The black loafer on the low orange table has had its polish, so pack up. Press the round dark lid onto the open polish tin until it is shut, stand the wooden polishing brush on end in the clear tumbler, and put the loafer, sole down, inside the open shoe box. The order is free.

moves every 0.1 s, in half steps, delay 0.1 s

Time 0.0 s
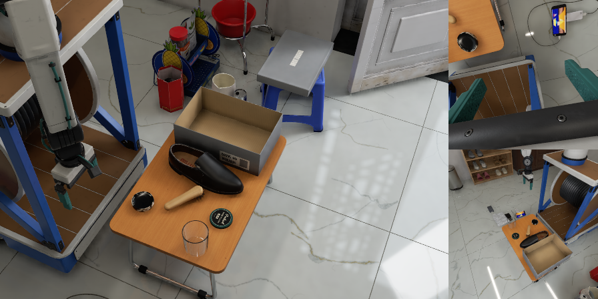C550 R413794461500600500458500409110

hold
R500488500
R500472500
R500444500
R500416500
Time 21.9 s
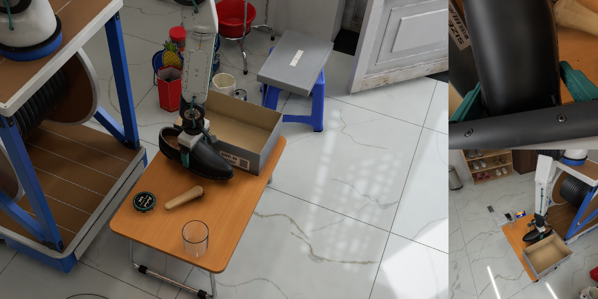C550 R482846538500600500449500414094

R500426500
R500448500
R500468500
R500484500
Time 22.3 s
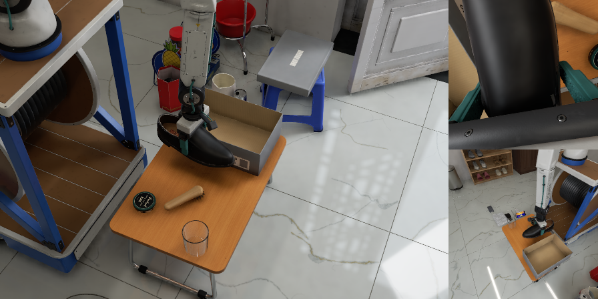C550 R482832538500600500449500414094

hold
hold
R511498515
R523498531500498500500
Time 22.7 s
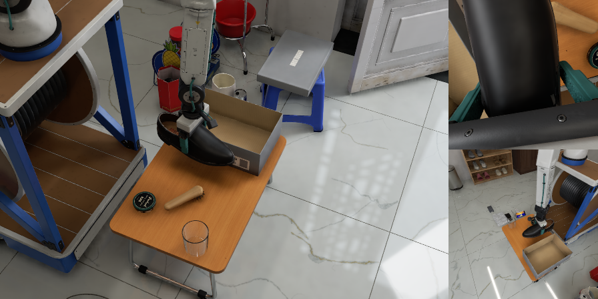C550 R482831538500600500448500414094

R539498553499494498500
R551500571499494498500
R559500583500492500500
R562498584500492500500
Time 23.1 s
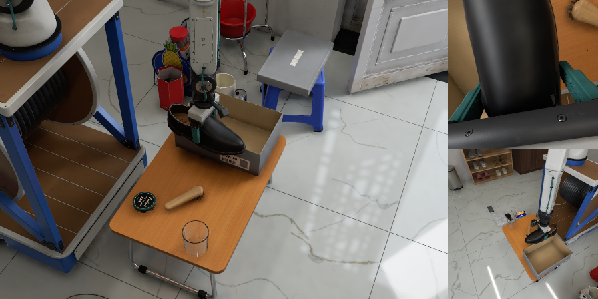C550 R492831551500600500452500412094

R562498584500492500500
R556502582500492500500
R549514570501494497500
R539530553501496497500
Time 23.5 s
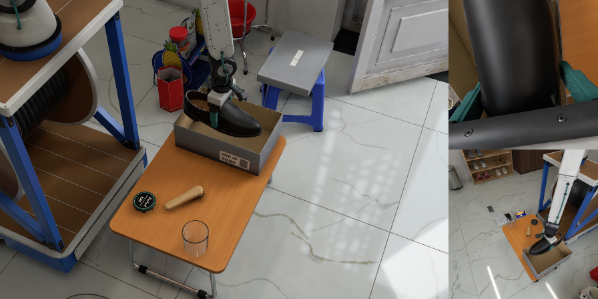C550 R504832567499600500457499410094

R522552530
R508570514500498500500
R501580502
R500582500
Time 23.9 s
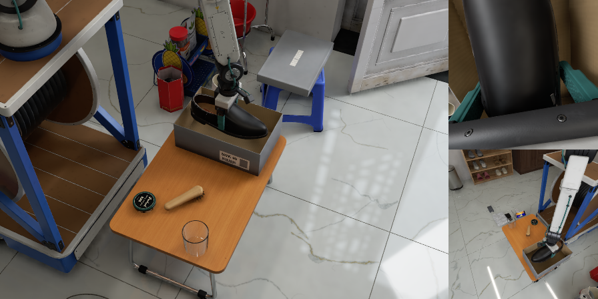C550 R509845575500600500459500409094

R499578498
R499570498
R499552498
R499532498
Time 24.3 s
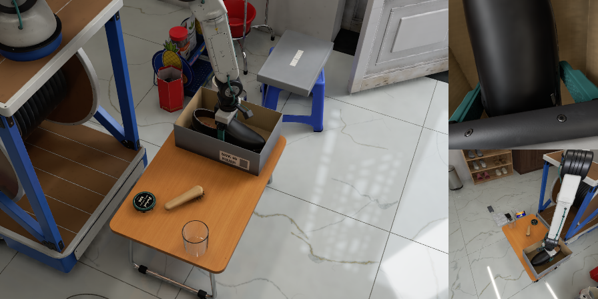C550 R509862575500600500459500409094

R500512500
R500502500
hold
hold
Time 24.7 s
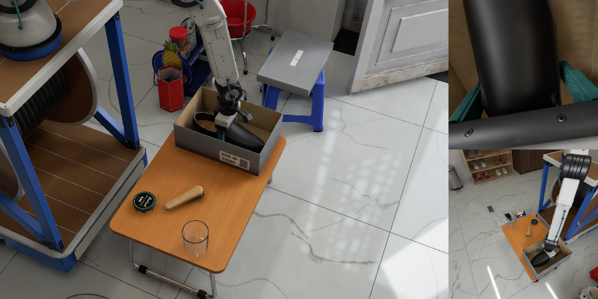C550 R509865575500600500459500409094

R499502498500500500516
hold
hold
hold
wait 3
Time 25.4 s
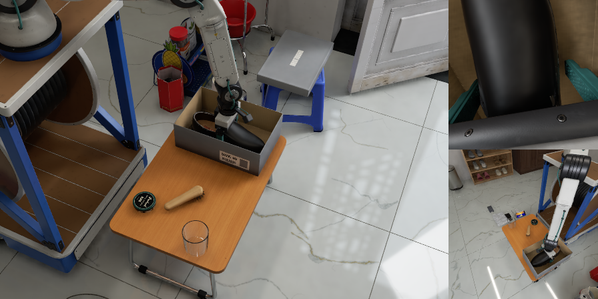C550 R509865575500600500459500409110

hold
R500484500
R500464500
R501438502
R500416500
R498406495500498500500
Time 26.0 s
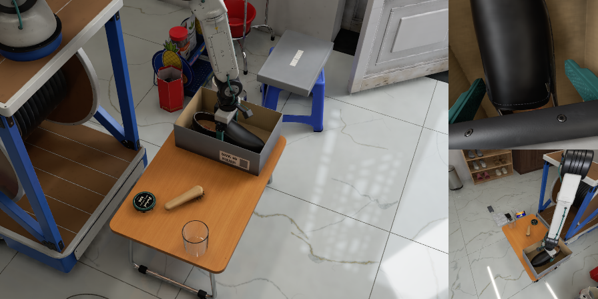C550 R509860575500600500459500409110

R493408485501494502460
R488420468501486502460
R482434449500480500460
R473450433500472500500
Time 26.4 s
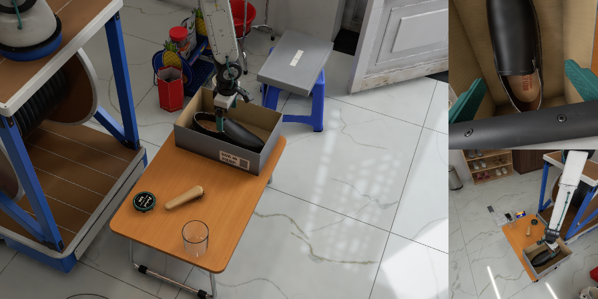C550 R508839573500600500462500407110

R468464422500468500482
R468482418498466501500
R468496418498466501500
R468514418501466502500
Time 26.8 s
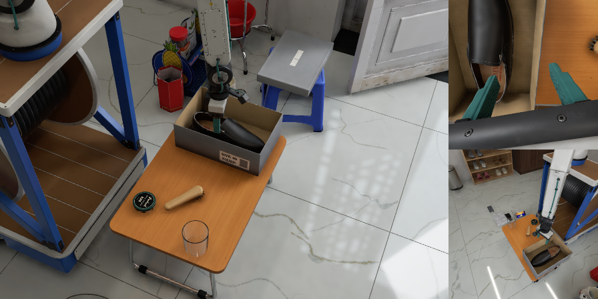C550 R502829558501600500483501401070

R468528418501466502500
R468540418500464500500
R469546420500464500500
R469550420500466500500
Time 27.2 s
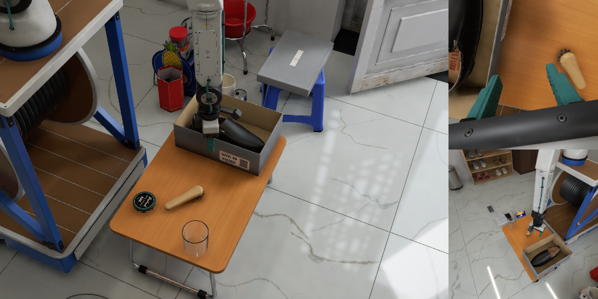C550 R495834539500600500510500401062

R469550422500466500500
R472544427500470500500
R476536436499474498500
R484526455499480498500
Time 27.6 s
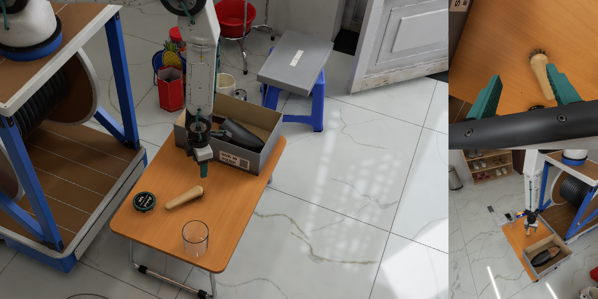C550 R487846520499600501538501408062

R490516474498488501500
R497508488
hold
hold
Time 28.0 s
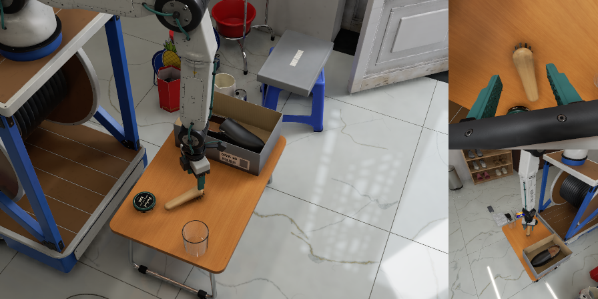C550 R484850513500600500548500412062

hold
R498508501
R498520501
R500536500
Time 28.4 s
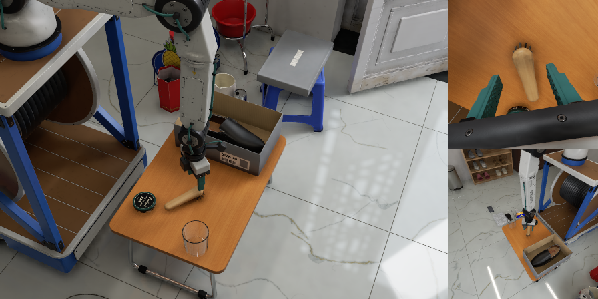C550 R484850513500600500548500412062

R500550500
R497558499
R500554500
R500542500
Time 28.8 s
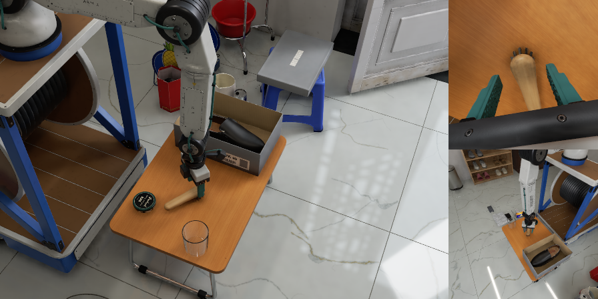C550 R484861513499600500548500412062

R500526500
R500512500
hold
hold
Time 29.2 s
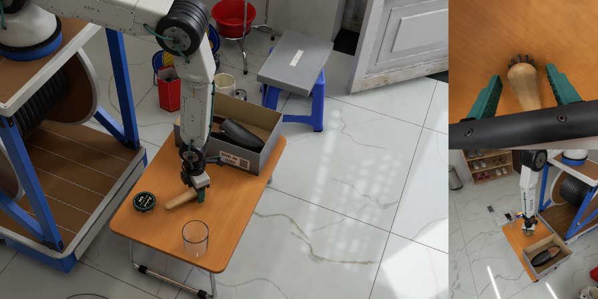C550 R484867513500600500548500412062

R500498500500500500460
R500500500500500500460
R500500500500500500460
hold
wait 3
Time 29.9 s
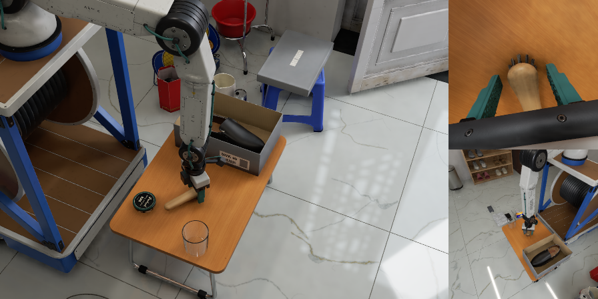C550 R484867513500600500548500412062

hold
R500500500500500500462
hold
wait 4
R500470496498502496500
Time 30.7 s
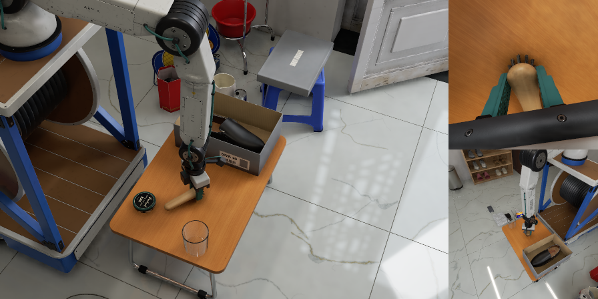C550 R484867513500600500548500412036

R502444490499506492500
R505444482498512486500
R506454473497518477500
R508458468495522474500
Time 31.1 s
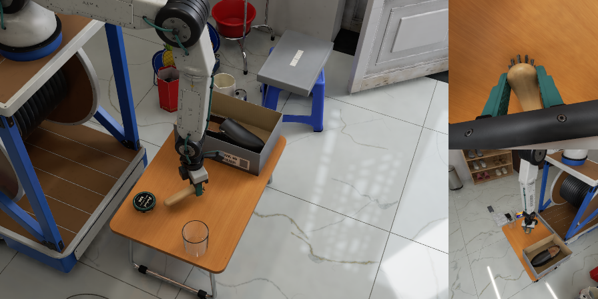C550 R484860512504600499545497411036

R508458468494522472500
R508460468496522471500
R508458468496522471500
R507458466496522471500
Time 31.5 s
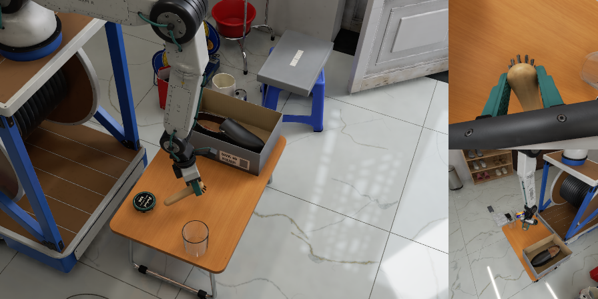C550 R486849504526596492525486404036

R508458468496522471500
R505458467499522472500
R505458467499520472500
R507460471497518473500
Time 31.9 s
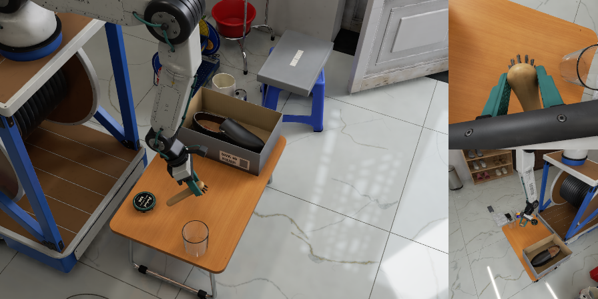C550 R487840497544588484505480402036

R506466475498516475500
R503476481499512483500
R501484487500506489500
hold
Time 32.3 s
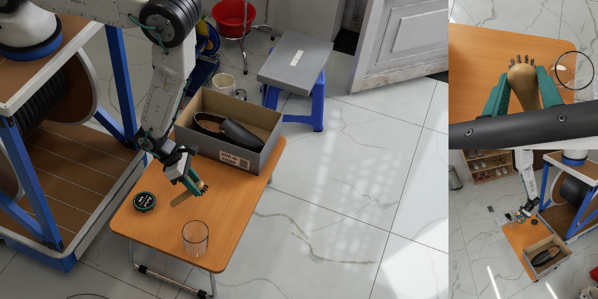C550 R488833492556580478491479403036

hold
hold
hold
R501492493498504496500
R502482486500508489500
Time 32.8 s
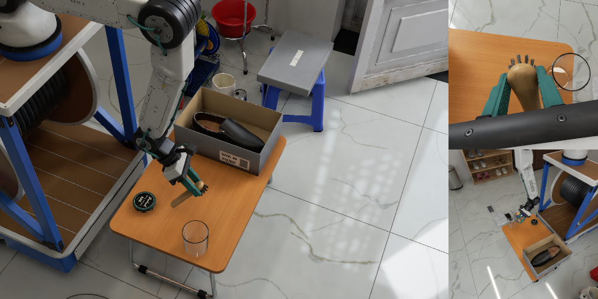C550 R489832490558578477489479403036

R504470474498512481500
R504460465498516475500
R504456461498518470500
R504454461497518469500
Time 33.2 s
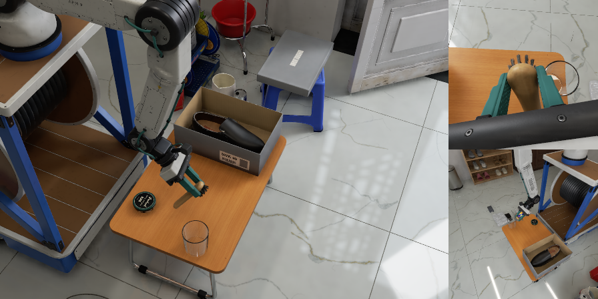C550 R489827486564571471480480404036

R504454459497516469500
R504454459499516468500
R503462457499516468500
R505474456497516469500
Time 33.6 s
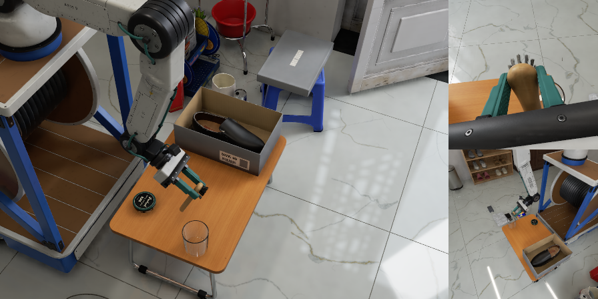C550 R490815476575553460461486409036

R504488455497514469500
R502502455498514470500
R503518457497512473500
R503536463497508477500
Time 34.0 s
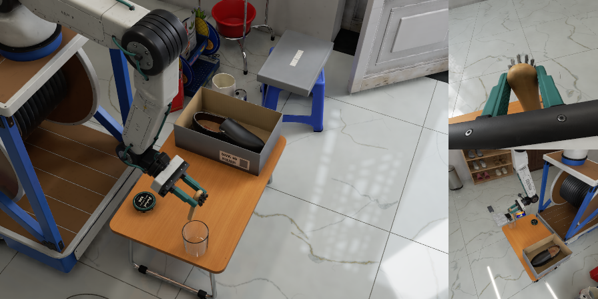C550 R491812466580534451449495414036

R506556475498506486500
R508572488
R508578494
R508574494500500500500
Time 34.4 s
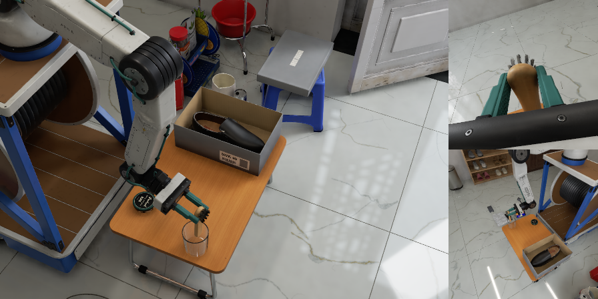C550 R492824460581523446445500417036

R506558495
R505542496
R505526498
R504514498
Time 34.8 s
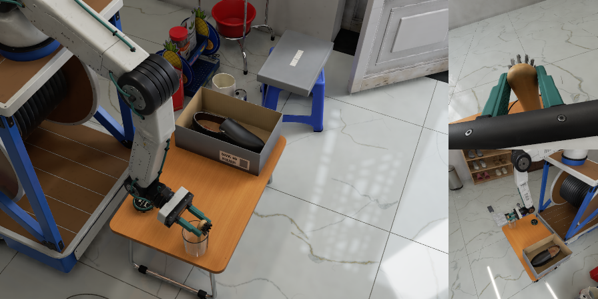C550 R494836459581523446445500417036

hold
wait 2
R500500500500500500526
hold
hold
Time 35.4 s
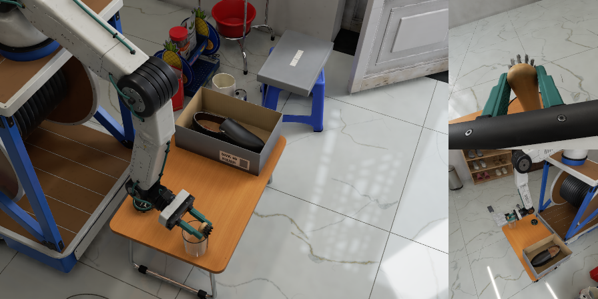C550 R494839459581523446445500417036

hold
hold
hold
R495494504501500502500
R486484508505500506500
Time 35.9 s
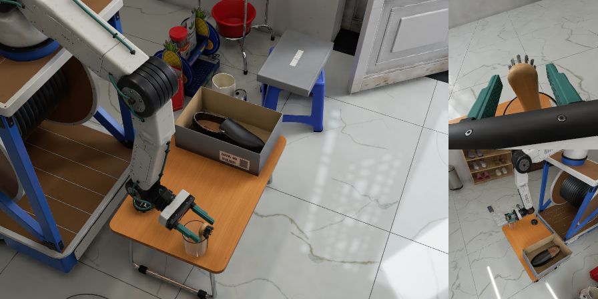C550 R494839459581523446445500417062

R472470517508500514500
R458452528513500520500
R451442533515500524500
R453444532514500522500
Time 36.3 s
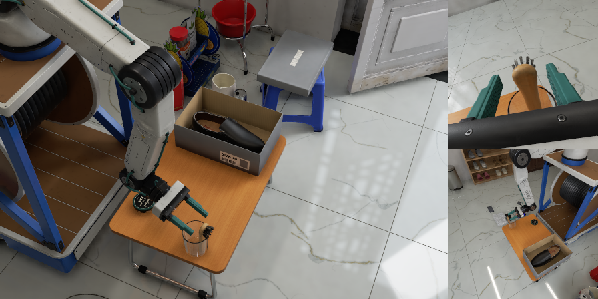C550 R490834462579532448445500417062

R463456525512500517500
R474472516508500512500
R486484508503500507500
R495494504502500504500
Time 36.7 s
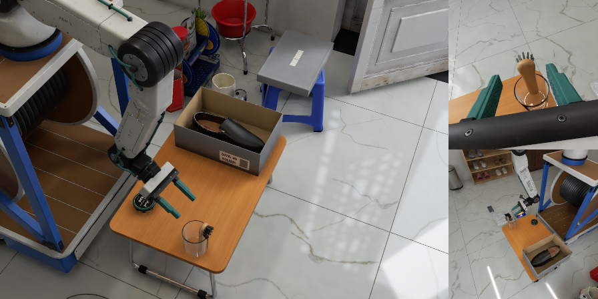C550 R481823468573548452445500417062

hold
hold
hold
hold
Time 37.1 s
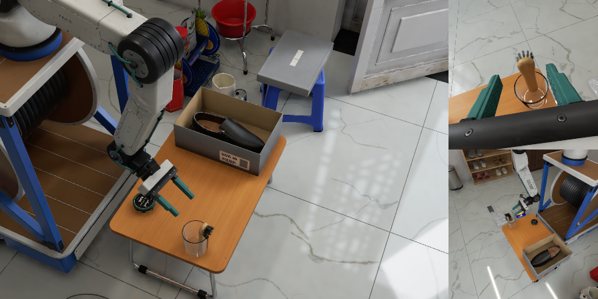C550 R479822469572550452445500417062

hold
hold
hold
hold
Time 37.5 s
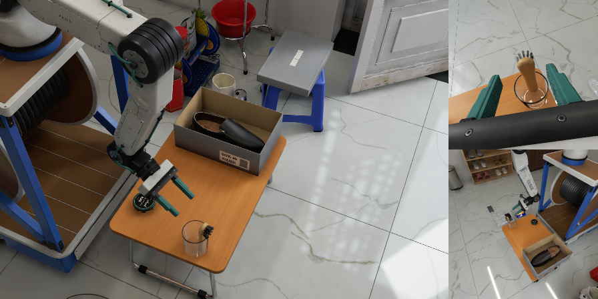C550 R479822469572550452445500417062

hold
hold
hold
hold
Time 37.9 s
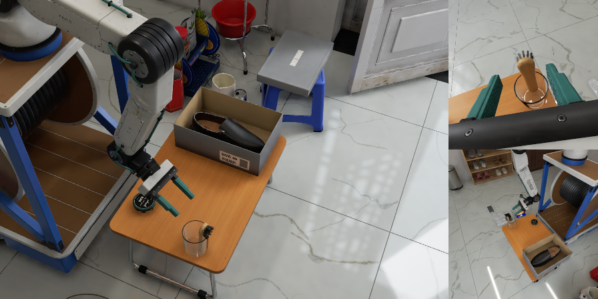C550 R479822469572550452445500417062

done
